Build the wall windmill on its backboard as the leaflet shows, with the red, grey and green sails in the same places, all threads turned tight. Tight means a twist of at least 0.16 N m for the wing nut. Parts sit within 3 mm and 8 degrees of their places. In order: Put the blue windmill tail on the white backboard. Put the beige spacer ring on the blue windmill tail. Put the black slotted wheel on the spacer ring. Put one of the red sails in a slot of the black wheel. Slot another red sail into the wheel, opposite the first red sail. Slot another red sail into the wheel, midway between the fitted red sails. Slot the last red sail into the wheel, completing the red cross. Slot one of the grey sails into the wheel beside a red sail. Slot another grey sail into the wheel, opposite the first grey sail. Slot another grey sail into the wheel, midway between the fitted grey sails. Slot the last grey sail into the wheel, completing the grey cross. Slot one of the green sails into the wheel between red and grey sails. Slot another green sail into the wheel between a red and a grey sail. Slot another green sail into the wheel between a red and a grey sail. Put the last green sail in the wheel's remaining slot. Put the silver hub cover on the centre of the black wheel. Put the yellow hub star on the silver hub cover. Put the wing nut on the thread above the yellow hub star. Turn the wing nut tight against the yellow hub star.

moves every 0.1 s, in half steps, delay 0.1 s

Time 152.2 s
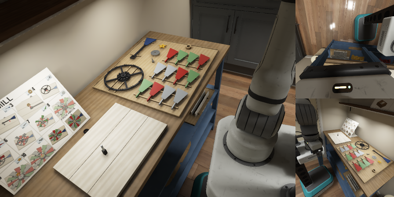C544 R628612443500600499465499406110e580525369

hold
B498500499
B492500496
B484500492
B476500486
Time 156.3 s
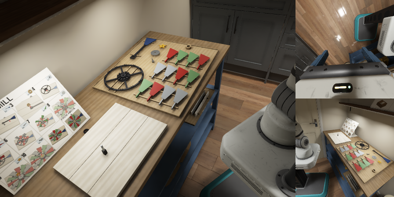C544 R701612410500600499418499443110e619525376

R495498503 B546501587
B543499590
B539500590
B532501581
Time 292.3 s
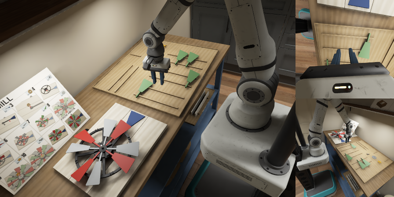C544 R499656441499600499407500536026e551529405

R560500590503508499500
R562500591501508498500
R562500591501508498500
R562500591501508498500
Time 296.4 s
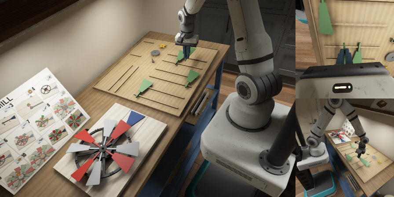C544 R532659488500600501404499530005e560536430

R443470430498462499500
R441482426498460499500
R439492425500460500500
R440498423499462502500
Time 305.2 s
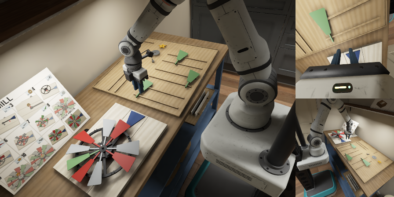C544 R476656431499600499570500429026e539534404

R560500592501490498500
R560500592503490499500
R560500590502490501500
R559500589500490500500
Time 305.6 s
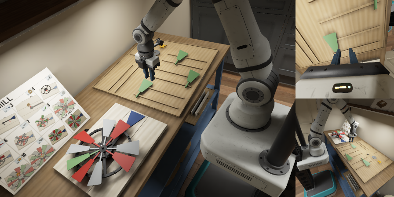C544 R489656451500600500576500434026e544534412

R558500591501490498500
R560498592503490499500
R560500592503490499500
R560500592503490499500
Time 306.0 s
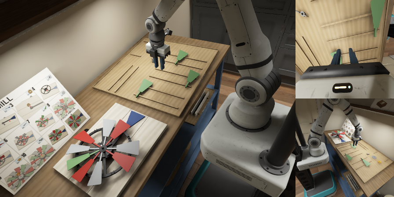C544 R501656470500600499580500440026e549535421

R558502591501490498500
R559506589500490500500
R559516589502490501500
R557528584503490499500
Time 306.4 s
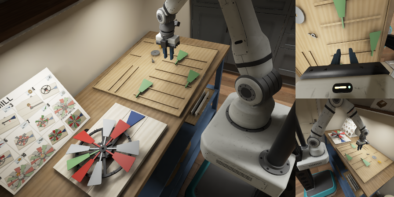C544 R514657489500600499585500447026e552539431

R546544569
R533558552
R519556529
R508544511
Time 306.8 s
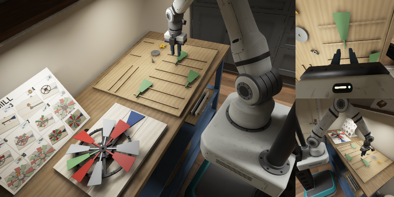C544 R523668503500600500586500450026e552546442

R501522503
R500506500500500500500
hold
hold
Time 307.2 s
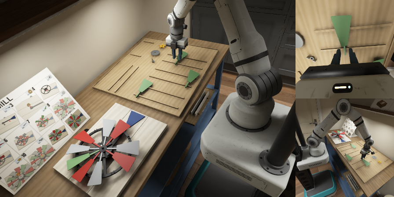C544 R523671503500600500587500450026e552547444

hold
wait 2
R500512500
R500522500
R500524500
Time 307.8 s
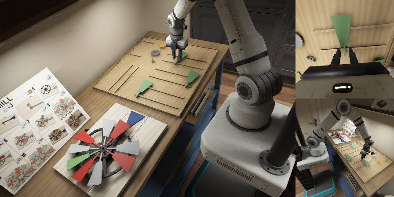C544 R523674503500600500587500450026e551549445

R500520500
R500512500
R500504500
hold
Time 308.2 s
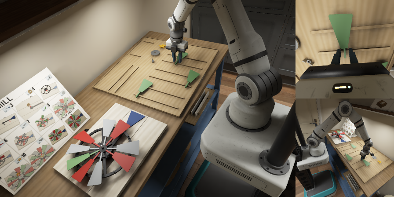C544 R523676503500600500587500450026e551550446

R500498500500500500474
R500500500
hold
hold
hold
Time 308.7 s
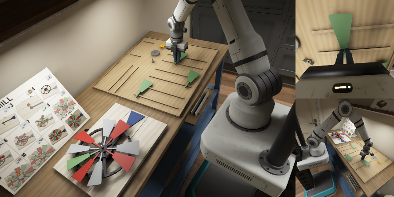C544 R523676503500600500587500450005e551550446

hold
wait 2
R500480500
R499456497500504500500
R494432486500514500500
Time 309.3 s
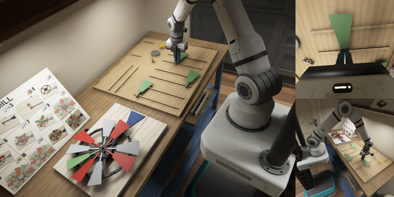C544 R523674504500600500586500450005e552548444

R484422470500526500500
R471432446500534500500
R459450424498538499500
R452468412498538499500
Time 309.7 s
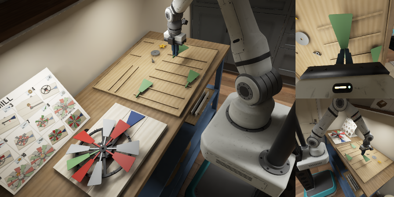C544 R517658493500600500572500430005e553539432

R448482407499536502500
R448492406499536502500
R449498404497538501500
R449500404498538499500
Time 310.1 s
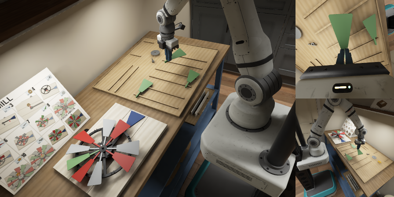C544 R508656475500600501553500415005e550534420

R448500406498538499500
R448500406499538502500
R449500404499538502500
R448500403497538501500
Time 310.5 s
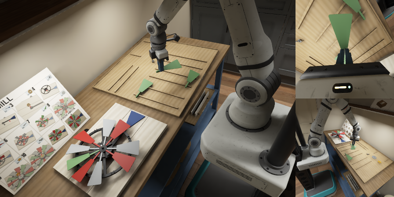C544 R496656452500600501524501403005e547532410

R447500405497538501500
R448500406497538501500
R449500404498538499500
R449500404498536499500
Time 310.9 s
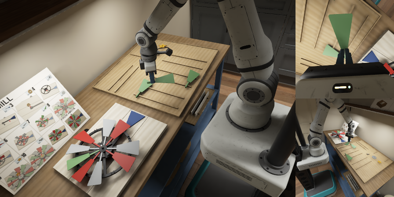C544 R486656434500600500499500400005e544532402

R447500405497536501500
R447500405497538501500
R449500404499538502500
R447500405500538500500
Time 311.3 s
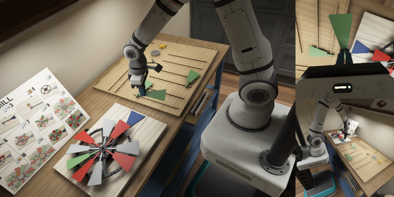C544 R475656414500600500471500404005e539533395

R447500405498538499500
R447500405497538501500
R449500404497538501500
R449500404497538501500
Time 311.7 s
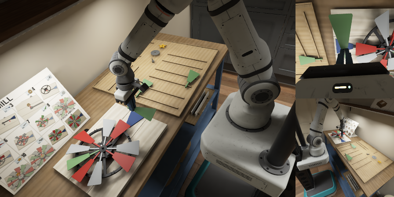C544 R463656391500600500443500418005e532535387

R447500405498536499500
R448500406500536500500
R449500404500538500500
R449504404499538502500
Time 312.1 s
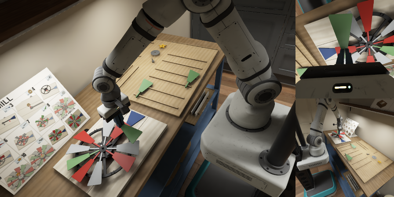C544 R453656373500600501425501434005e524540378

R449510408497536501500
R457526419497528501500
R466540434498516499500
R478544463500508500500
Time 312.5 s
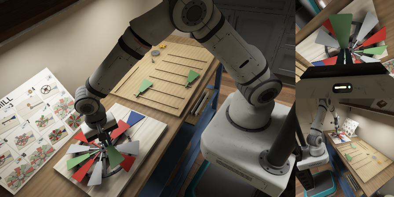C544 R443660355500600500412500453005e516548370

R491538487
R500522500499500502500
hold
hold
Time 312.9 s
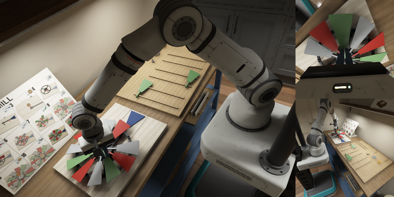C544 R441666352500600500411500455005e513551368

hold
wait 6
R503500499
R503502499
R501504498
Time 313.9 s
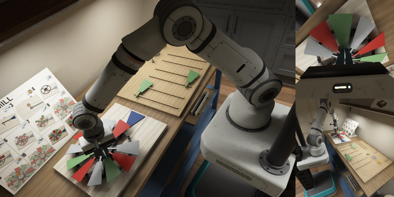C544 R442666352500600500411500455005e513550368

R499506502
R498506504
R498506504
R499506502
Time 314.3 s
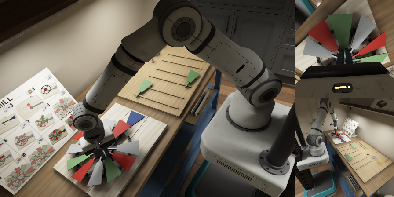C544 R441668352500600500411500455005e512551369

hold
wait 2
R500500500500500500510
R500500500500500500507
hold
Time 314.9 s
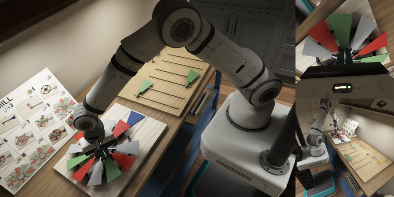C544 R441668352500600500411500455013e512551368

hold
hold
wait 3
R502478501
R504458504500502500514
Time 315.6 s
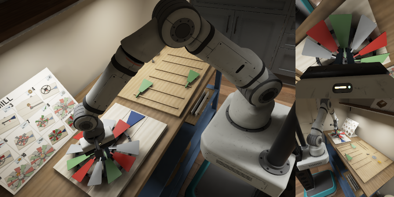C544 R441667352500600500411500455012e513551369

R522448524500510500500
R543450548500518500500
R560462568500522500500
R569478576500524500500
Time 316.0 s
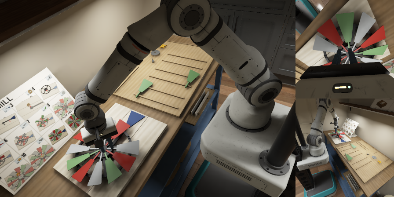C544 R450657361499600500406499465026e522542374

R573492583501524498500
R574498585501524498500
R575498584500524500500
R575498584500524500500
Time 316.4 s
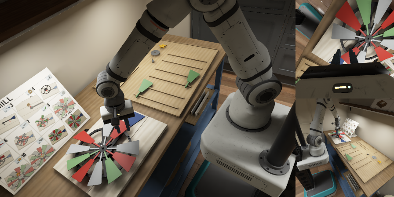C544 R463656377500600500402500480026e534534382

R575500584501524498500
R575500584501524498500
R575500584503524499500
R575500584503524499500
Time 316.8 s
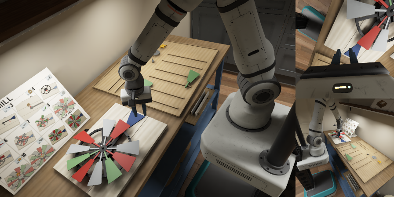C544 R480656394500600499400500498026e545529389

R575500584501524498500
R574500585500524500500
R574500585500524500500
R574498585503526499500
